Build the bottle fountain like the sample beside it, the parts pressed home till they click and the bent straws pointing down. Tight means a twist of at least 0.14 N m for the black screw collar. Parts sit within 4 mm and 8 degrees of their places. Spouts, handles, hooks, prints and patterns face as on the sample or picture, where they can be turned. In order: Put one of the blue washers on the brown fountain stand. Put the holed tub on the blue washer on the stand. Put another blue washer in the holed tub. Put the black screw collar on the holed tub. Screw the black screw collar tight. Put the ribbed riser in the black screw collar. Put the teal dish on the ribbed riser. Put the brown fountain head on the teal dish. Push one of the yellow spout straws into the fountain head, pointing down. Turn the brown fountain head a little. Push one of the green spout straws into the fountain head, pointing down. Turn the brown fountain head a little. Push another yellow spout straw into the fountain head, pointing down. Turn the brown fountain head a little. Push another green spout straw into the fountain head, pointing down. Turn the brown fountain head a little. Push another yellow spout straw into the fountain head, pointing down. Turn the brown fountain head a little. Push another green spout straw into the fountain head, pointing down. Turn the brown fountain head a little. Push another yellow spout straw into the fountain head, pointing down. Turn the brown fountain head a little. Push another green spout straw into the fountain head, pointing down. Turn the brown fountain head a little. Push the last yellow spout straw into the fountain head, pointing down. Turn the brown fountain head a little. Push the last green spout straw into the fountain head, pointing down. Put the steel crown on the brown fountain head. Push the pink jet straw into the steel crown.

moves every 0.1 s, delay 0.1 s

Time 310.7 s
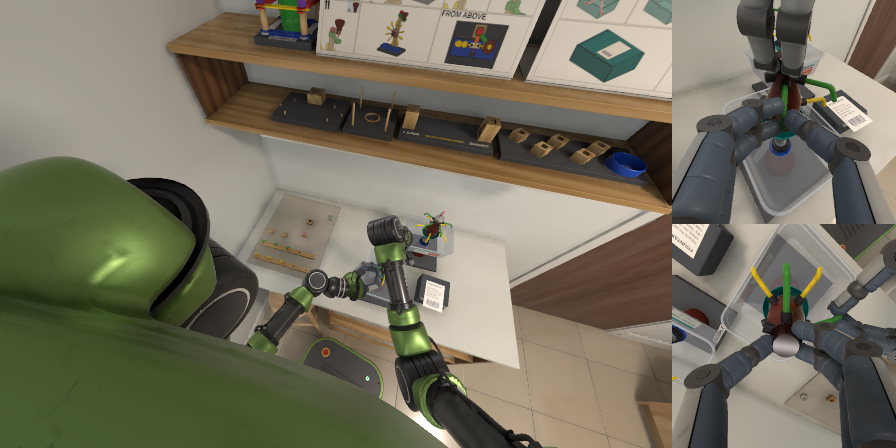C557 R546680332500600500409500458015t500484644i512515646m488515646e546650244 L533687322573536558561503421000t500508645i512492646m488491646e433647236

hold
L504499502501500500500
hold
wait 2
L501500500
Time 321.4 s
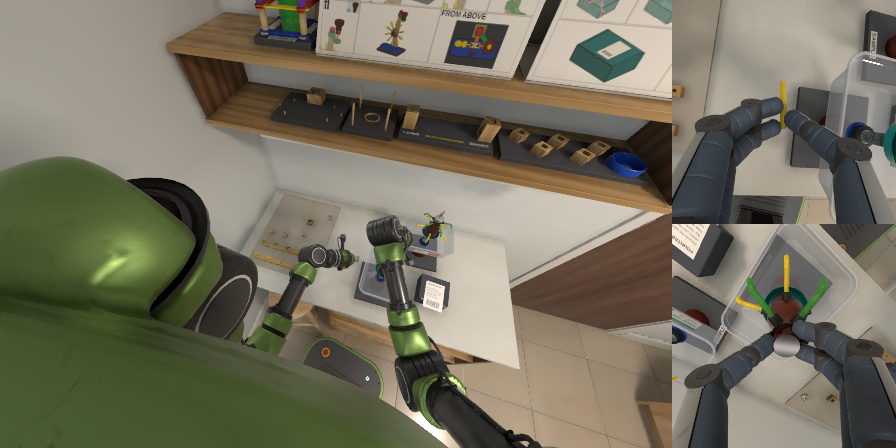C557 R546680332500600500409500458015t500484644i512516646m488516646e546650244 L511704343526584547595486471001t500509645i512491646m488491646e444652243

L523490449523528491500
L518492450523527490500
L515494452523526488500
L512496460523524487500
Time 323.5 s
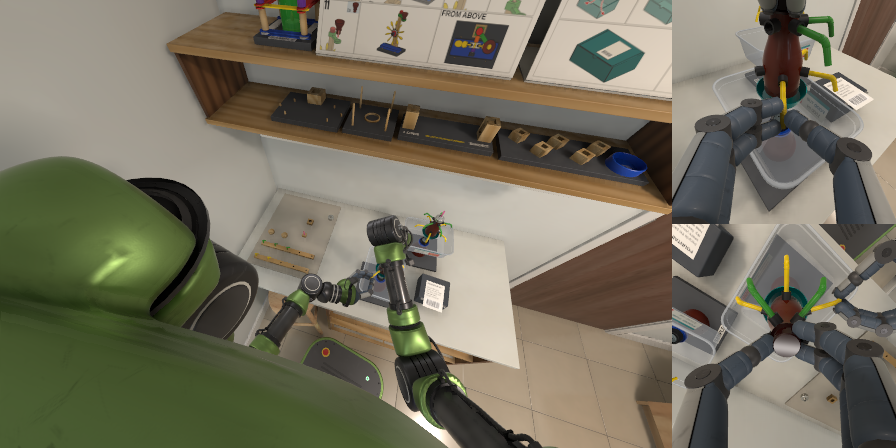C557 R546680332500600500409500458015t500484644i512516646m488516646e546650244 L529699319577535553555504417001t500509645i512491646m488491646e437648234

hold
hold
L502499500t500492497i500508497m500507497
L503499501501500501500t500487494i500512495m500511495
L505500503502500501500t500486493i500512494
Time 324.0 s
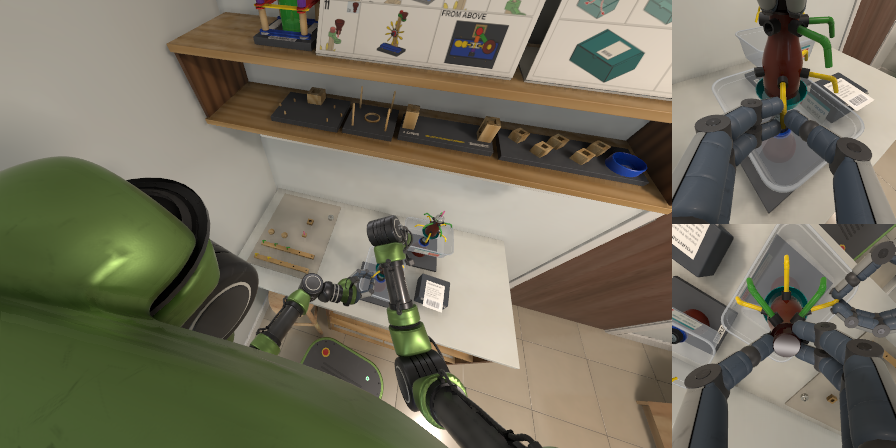C557 R546680332500600500409500458015t500484644i512516646m488516646e546650244 L530699320577535553555504417001t500509645i512491646m488491646e437648235

Rt500520491i500482492 L507500504503500501500t500486493i500512494m500512494
L507500504
L507499505502500501500i500512495m500512495
hold
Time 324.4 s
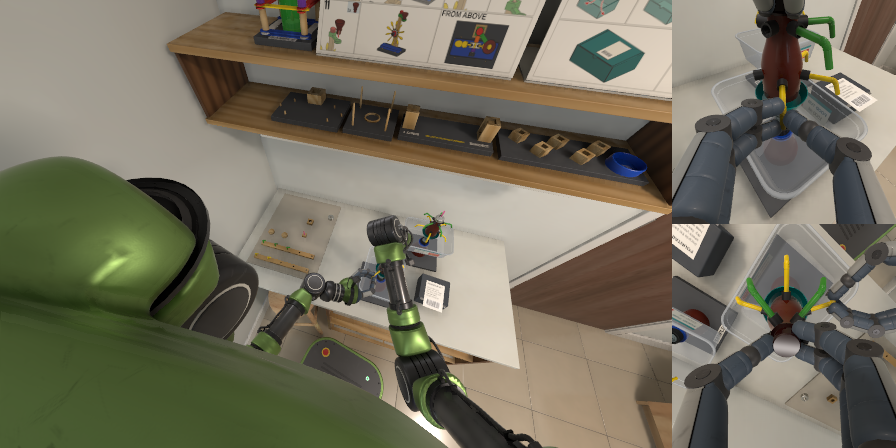C557 R546680332500600500409500458015t500484644i512516646m488516646e546650244 L531699321577535554555506417000t500508644i512492645m488492645e437648237

hold
hold
L502499501
L500500499t500489496i500509497m500509497
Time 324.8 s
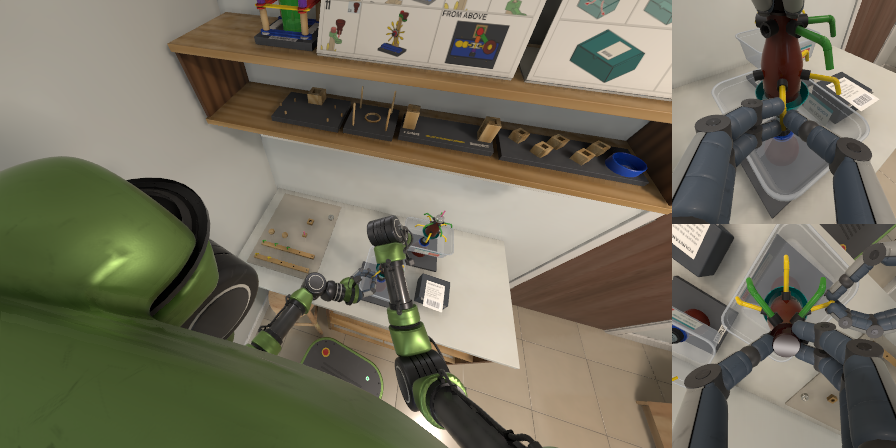C557 R546680332500600500409500458015t500484644i512516646m488516646e547650244 L532699321576536554555507417000t500508644i512492645m488492645e437648237

L500500499t500496499i500503499m500503499
L500500499t500501500i500499500m500499500
Lt500502500i500498500m500498500
Lt500503499i500497499m500497499
Lt500504500i500496500m500496500
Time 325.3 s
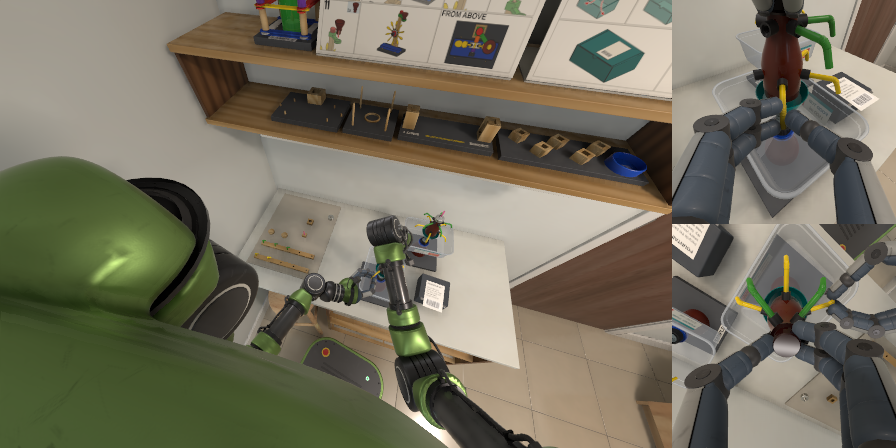C557 R546680332500600500409500458015t500484644i512516646m488516646e546650244 L531699321576535554555508417003t500510645i512490646m488490646e436648236

Lt500504500
L501500499t500504500
Lt500503500m500498500
L498499497i500498501
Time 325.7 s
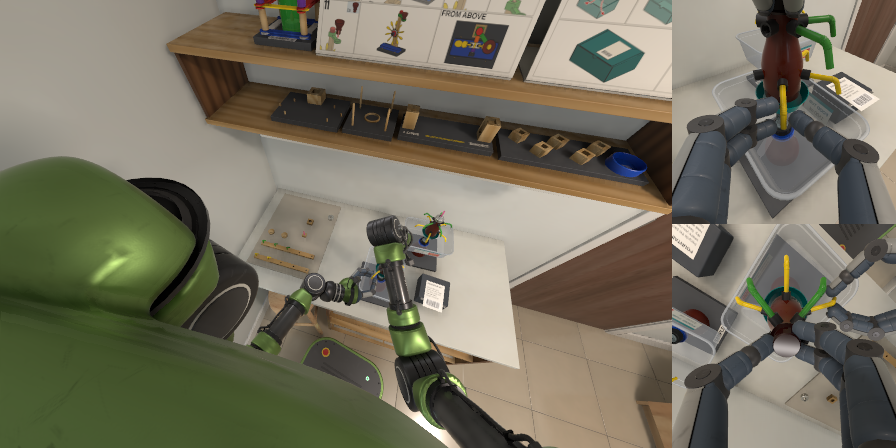C557 R546680332500600500409500458015t500484644i512516646m488516646e546650244 L531700321576535554555508417010t500514645i512486645m488487646e436648236

L495498496t500502501m500498501
L491497493498499501500
R501500499500498500500 L488496492495496502500
R500500499501492500500 L486496496490491505500
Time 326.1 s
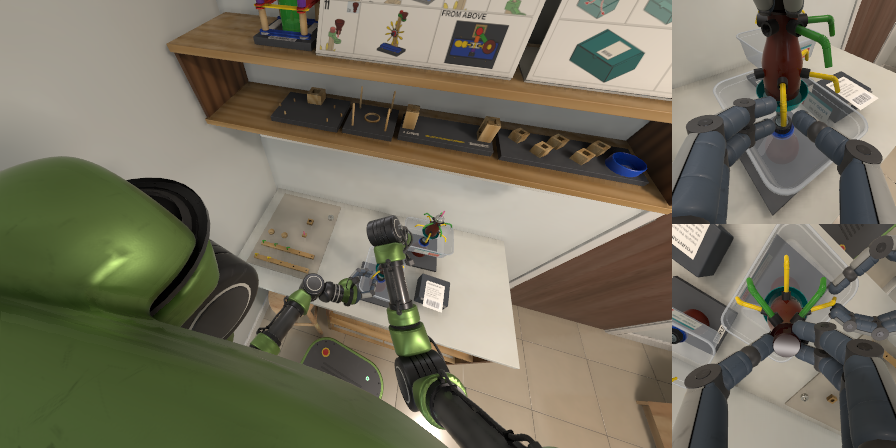C557 R546680332500600500409500458015t500484644i512516646m488516646e546650244 L530699320576536554555507417015t500517645i512485646m488485647e436648235

R500500499501485500500 L487497504485487507500i500499500
R500500499501480500500 L487501517480482509500
R500500499500477499500 L488504529478478509500
R500500500500476499500 L486507541477474509500
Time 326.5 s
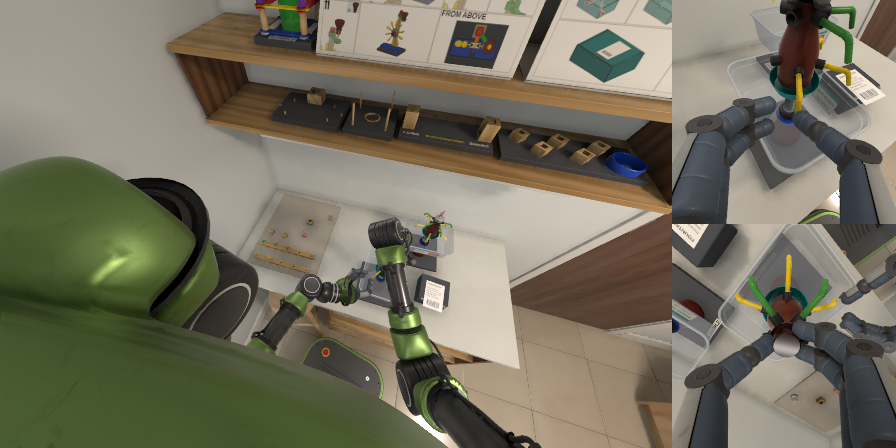C557 R546680332500600500415500447015t500484644i512516646m488516646e547651242 L525699321567549557565500424016t500517646i512484646m488484647e434646232

R500500500500476500500 L483510549477472507500
R500500500500476500500 L478513553477471506500
R500500499501476500500 L473515553477470504500
R500500499501476500500t500519492m500483493 L466517551477470503500
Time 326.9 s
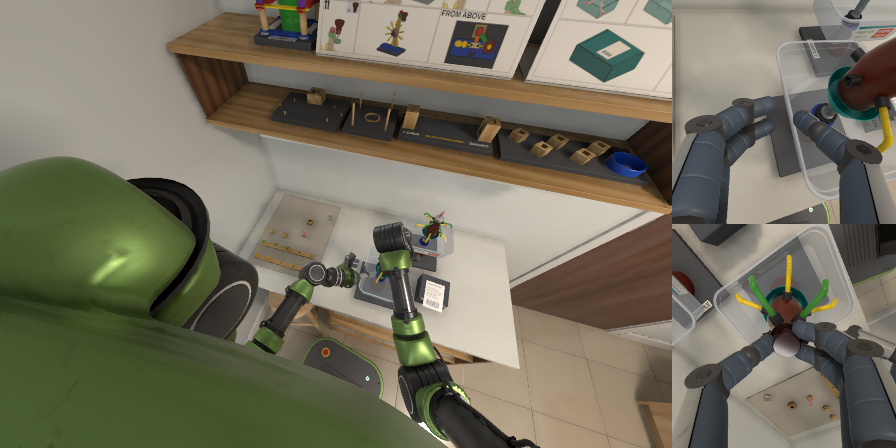C557 R545680332500600500432500427015t500484644i512516646m488516646e548652239 L519703336545569558584489448016t500517646i512484646m488484647e440649238

R500500499501477500500 L461518547477470501500
R500500499500483500500 L455519542477470500500
L451520538477470499500
L446520533477470497500
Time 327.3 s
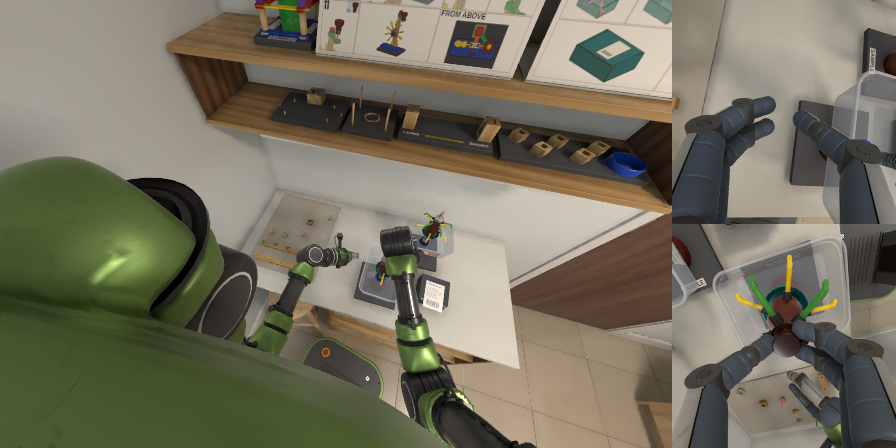C557 R545680332500600500452500412015t500484644i512516646m488516646e549653236 L507709352525584549597481482016t500517646i512484646m488484647e448653247

L443521529478470496500
L440521524479470494500
L438521521480470494500
L436520519480469493500
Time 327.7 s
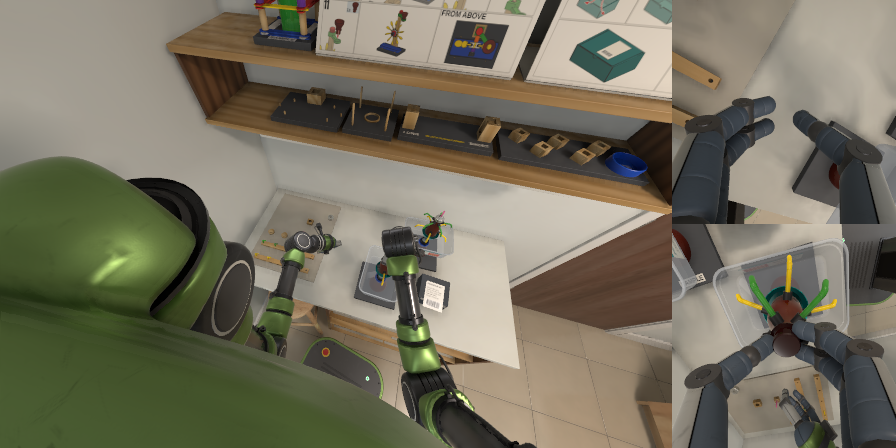C557 R545680332500600500455500411015t500484644i512516646m488516646e549653236 L489716362516593533595477520016t500517646i512484646m488484647e454655255

L434519517481469492500
L432518516482469491500
L432518515483469491500
L432516514484468491500
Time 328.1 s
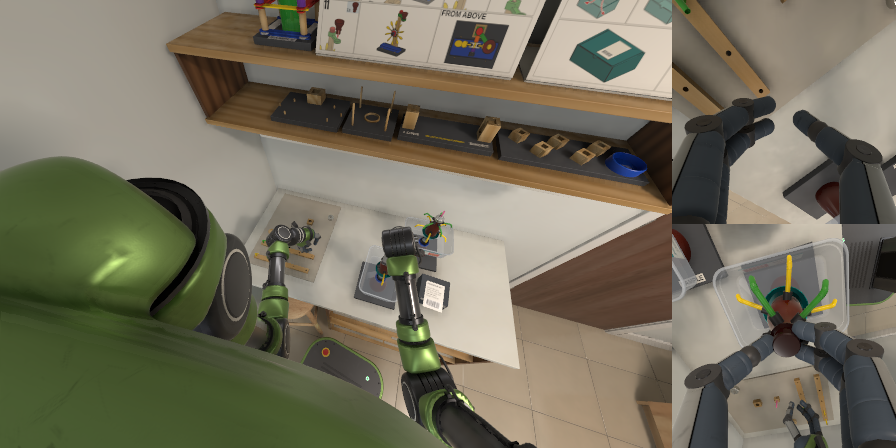C557 R545680332500600500455500411015t500484644i512516646m488516646e549653236 L468723367516597517580477556016t500517646i512484646m488484647e455655264

L434516513484468491500
L442515512484470491500
L452516510485472491500
L466516507487477492500
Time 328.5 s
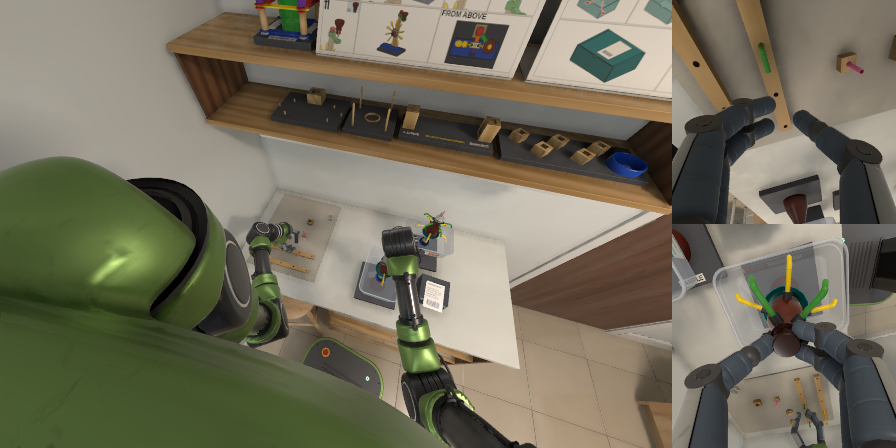C557 R545680332500600500455500411015t500484644i512516646m488516646e549653236 L446729372524597505552483583016t500517646i512484646m488484647e452655276

R501500499 L479516504489482493500
L491513502493489496500
L498509500496494498500
L501505499
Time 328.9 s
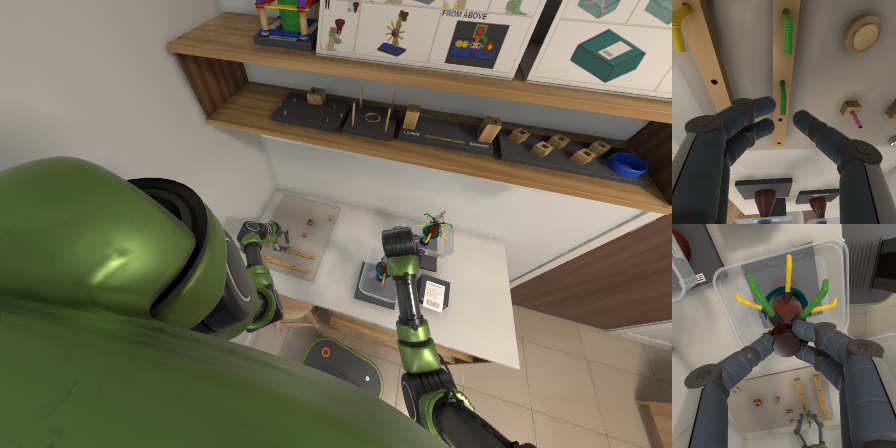C557 R546680332500600500455500411015t500484644i512516646m488516646e549653236 L438734374532595498531491595016t500517646i512484646m488484647e448653284

hold
hold
hold
L502503499500499500500
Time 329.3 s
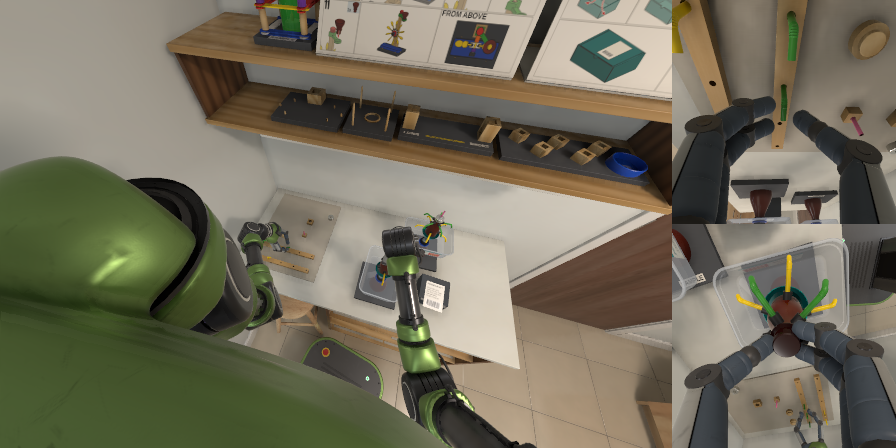C557 R546680332500600500455500411015t500484644i512516646m488516646e549653236 L438736374532595498529493595016t500517646i512484646m488484647e447653284

L504507498500498499500
L504509498
L504507499
L502504499
